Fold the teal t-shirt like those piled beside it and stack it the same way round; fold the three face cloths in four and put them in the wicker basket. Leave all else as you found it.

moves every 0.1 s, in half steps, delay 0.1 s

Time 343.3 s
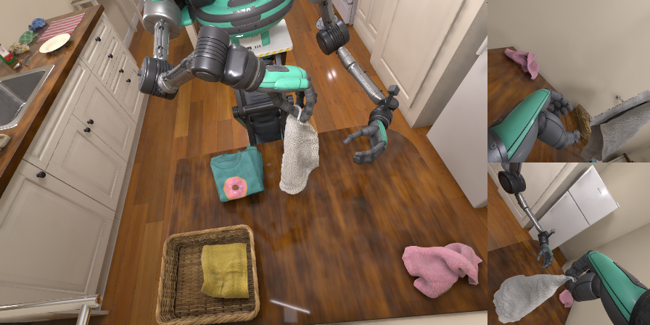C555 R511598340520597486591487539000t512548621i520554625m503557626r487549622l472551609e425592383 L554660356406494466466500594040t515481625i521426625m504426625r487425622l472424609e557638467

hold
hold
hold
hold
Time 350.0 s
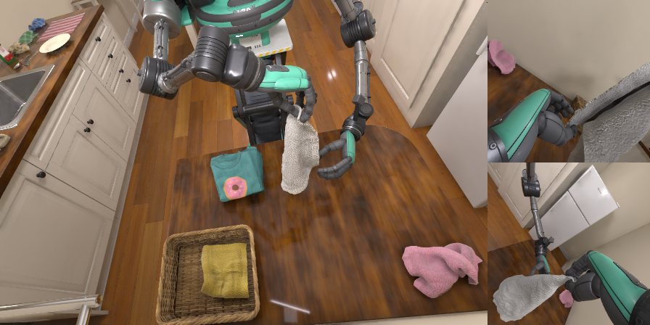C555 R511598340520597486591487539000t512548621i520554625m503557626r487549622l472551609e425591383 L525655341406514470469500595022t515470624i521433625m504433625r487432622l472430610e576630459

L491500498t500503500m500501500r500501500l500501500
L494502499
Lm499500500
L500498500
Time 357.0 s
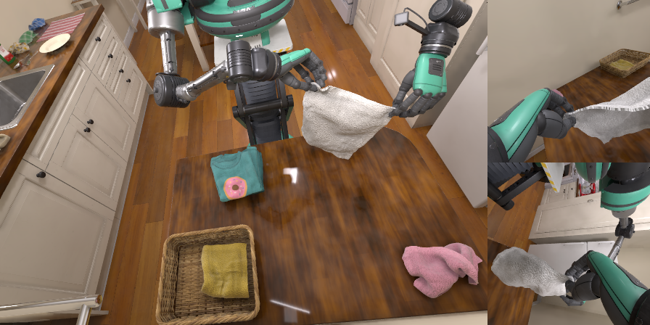C555 R525611371563574478542491590000t511548621i520554625m503557626r487549622l472551609e422612394 L576629361466594497510507599000t519455622i525442625m504451622r487450622l472448610e608545458

R506526519493488495500 L515492515501506482500
R508526519493488495500 L515492515501506482500
R507526517493490495500 L513492514501506484500
R505526515493490495500 L511496514501504484500
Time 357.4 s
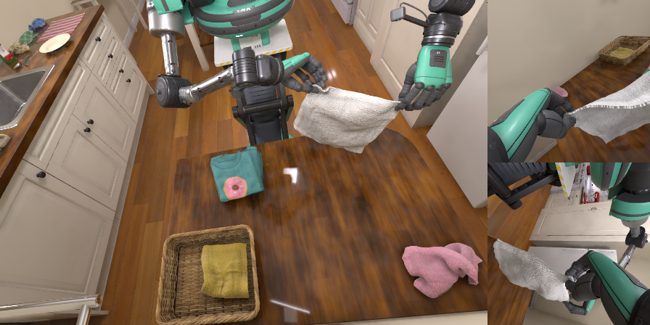C555 R526616375568571480534494594000t511548621i520554625m503557626r487549622l472551609e422615397 L580627364479598498515505599000t519455622i525442625m504451622r487450622l472448610e605537458

R505526513493490495500 L511498512501504484500
R505524513495492495500 L509498513501504485500
R505522513495492497500 L506498511502504487500
R505522513495492497500 L506498511502504487500
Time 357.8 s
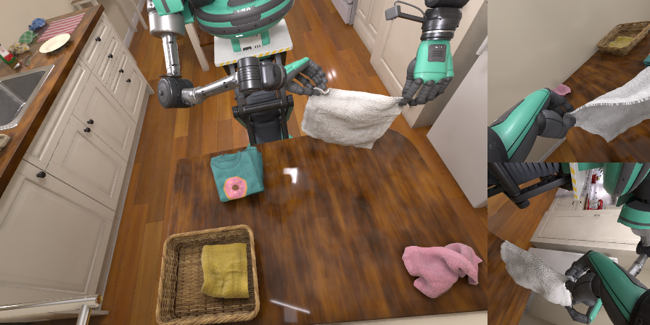C555 R528621379572567481528497596000t511548621i520554625m503557626r487549622l472551609e422618399 L582627366490600499519503598000t519454622i525442625m504451622r487450622l472448610e601530457

R504520511495494497500 L506500509500504488500
R504520509495494497500 L506500509500504490500
R503514506 L503500507501502494500
R501506504
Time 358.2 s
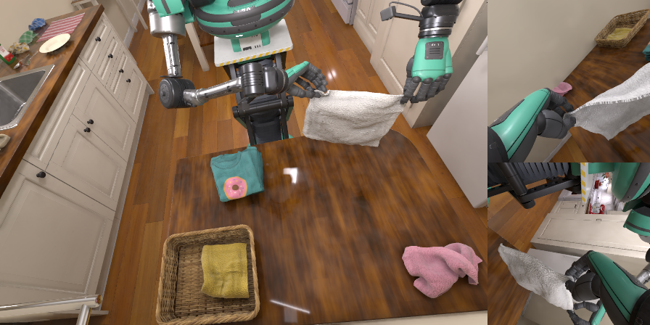C555 R529626381574565483523500597000t511548621i520554625m503557626r487549622l472551609e422620401 L584627369499600500522500598000t519454622i525442625m504451622r487450622l472448610e598525456

hold
R500500500
hold
hold
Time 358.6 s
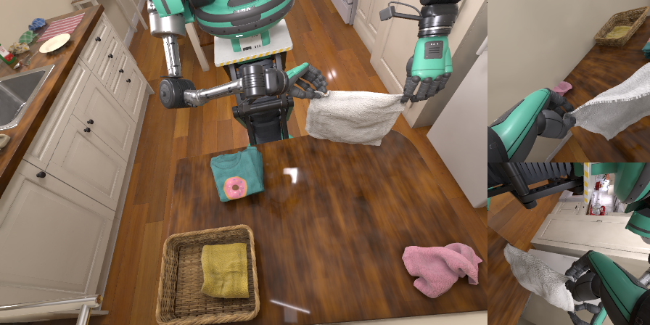C555 R529627381575564483522500597000t511548621i520554625m503557626r487549622l472551609e422620401 L584627369500600500522500598000t519454622i525442625m504451622r487450622l472448610e597524456

hold
hold
hold
hold
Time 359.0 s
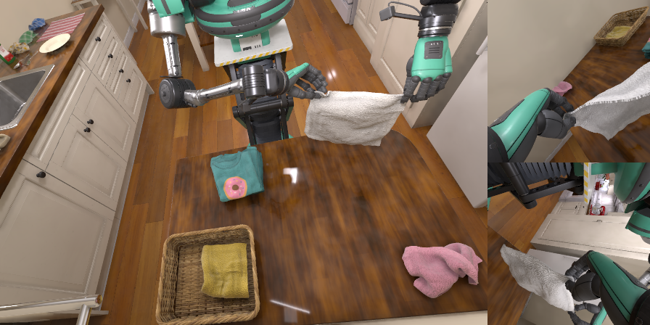C555 R529627381575564483522500597000t511548621i520554625m503557626r487549622l472551609e422620401 L584627369500600500522500598000t519454622i525442625m504451622r487450622l472448610e597524456

hold
hold
hold
hold
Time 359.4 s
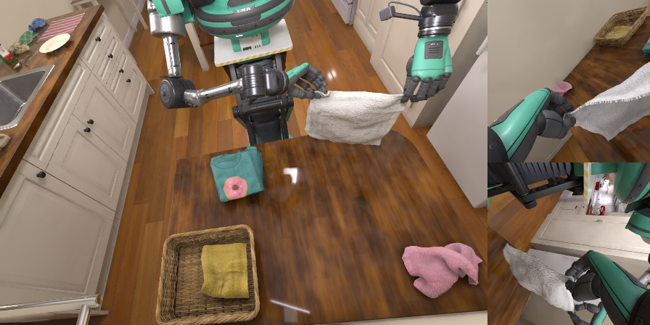C555 R529627381575564483522500597000t511548621i520554625m503557626r487549622l472551609e422620401 L584627369500600500522500598000t519454622i525442625m504451622r487450622l472448610e597524456

hold
hold
hold
hold
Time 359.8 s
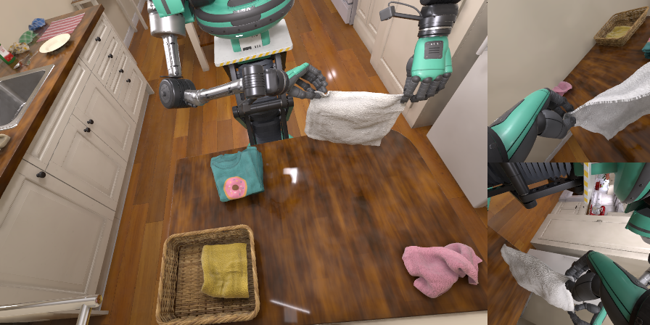C555 R529627381575564483522500597000t511548621i520554625m503557626r487549622l472551609e422620401 L584627369500600500522500598000t519454622i525442625m504451622r487450622l472448610e597524456

hold
R498504498 L500500498500500498500
R497512496498500498500 L501502494498500498500
R497516493497500496500 L500504492
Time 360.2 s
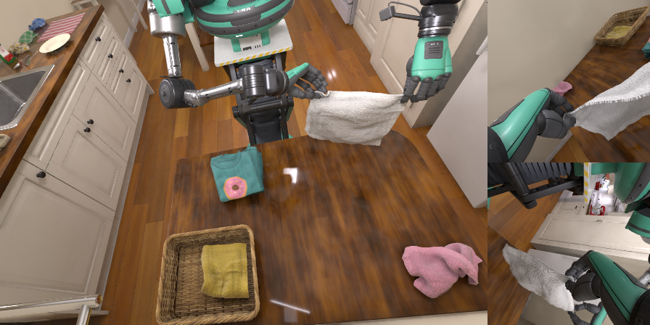C555 R529627381575564483522500597000t511548621i520554625m503557626r487549622l472551609e422620401 L584627369500600500522500598000t519454622i525442625m504451622r487450622l472448610e597524455

R497518493497498496500 L500504490496500501500
R494520491497498496500 L500506490
R494524491497500496500 L500508490496500501500
R494526489497500496500 L502510489
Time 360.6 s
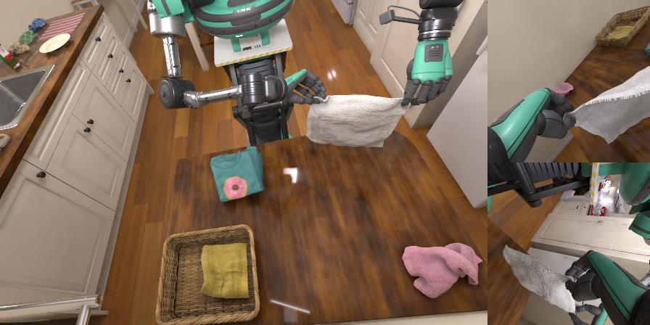C555 R528631380576562482522501598000t511548621i520554625m503558626r487549622l472551609e421621403 L584628367500600498522502598000t519454622i525442625m504451622r487450622l472448610e598525453

R496526489497500494500 L502512487496500501500
R495528487497500494500 L499514486496500501500
R495530487497500496500 L499518486496500501500
R493530485495500497500 L501518485494500501500
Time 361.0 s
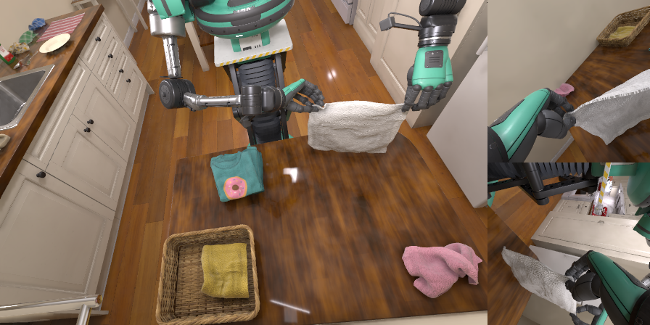C555 R528637377579559481522502598000t511548621i520554625m503558626r487549622l472551609e419623405 L584631364499600495522505597000t519454622i525442625m504451622r487450622l472448610e599527451

R493532485 L501520485494500501500
R495532485 L499526484492500502500
R497532484498500500500 L497530482492500502500
R496534480496500501500 L497534482494500501500
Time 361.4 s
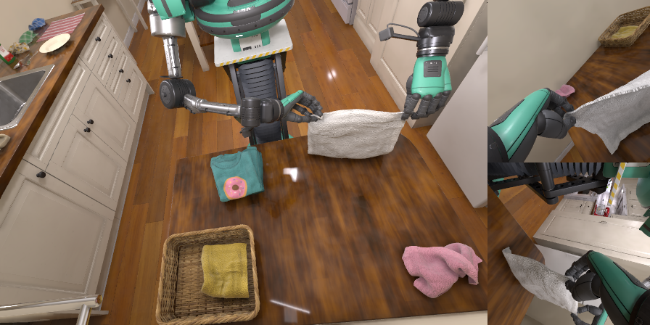C555 R526644374579557480522504597000t511548621i520554625m503558626r487549622l472551609e419624406 L584635360498600491522509597000t519454622i525442625m504451622r487450622l472448610e600531447

R494534481496500501500 L495536483492500502500
R494532479496500501500 L495536483492500502500
R494532479496500501500 L494534481492500502500e507532474
R496530478 L496532478492500502500e508534476
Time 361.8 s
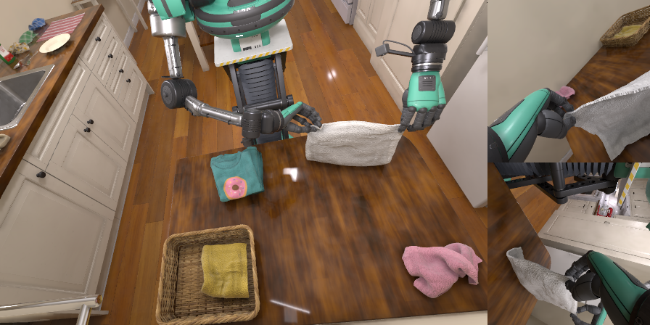C555 R525651370579557479522506597000t511548621i520554625m503558626r487549622l472551609e420624407 L583643356497599486522514596000t519454622i525442626m504451622r487450622l472448610e601535440

R495530476496500501500 L496532478492500502500e506534477
R494528477 L496530478492500502500e504530477
R493530475 L495530476492500502500e504534477
R493528475496500501500 L495526476494500501500e504534481
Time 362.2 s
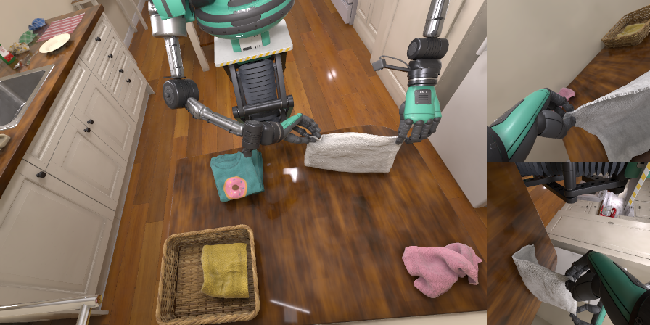C555 R524658365579557477522509597000t511548621i520554625m503558626r487549622l472551609e422624406 L582650352496598481522519596000t519454622i525442626m504451622r487450622l472448610e602543435

R494526477 L496526478494500501500e502532481
R496522480 L496524478492500500500e501528482
R496522480498502500500 L496524480e501530484
R494522481496502501500 L497522482494500501500e499528482
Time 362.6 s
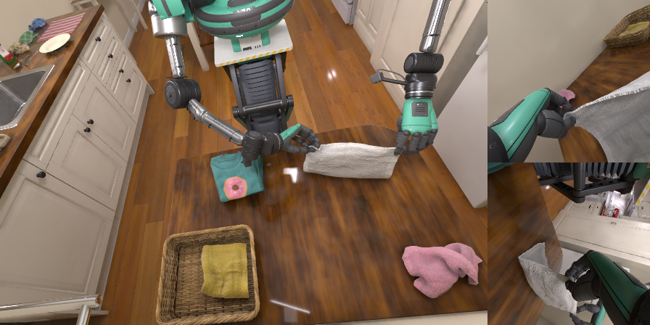C555 R523663360579557477522510597000t511548621i520554625m503558626r487549622l472551609e425623405 L581656346495597476522524595000t519454622i525442626m504451622r487450622l472448610e603549431

R495520483496500501500 L497520482494500501500e497522482
R495518485 L495520483494500501500e497522484
R495516485498500500500 L497518484
R495514487 L497516486496500501500
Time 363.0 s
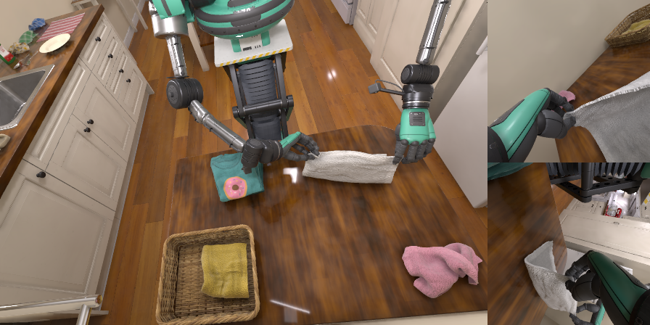C555 R522668356579556475522512597000t511548621i520554625m503558626r487549622l472551609e427623404 L580660342495596473522528594000t519454622i525442626m504450622r487450622l472448610e602555427

R498512488496500503500 L496514489496500501500
R498510490 L498510490496500501500
R497508493498500500500 L498508492e493508485
R497506496 Le494500489
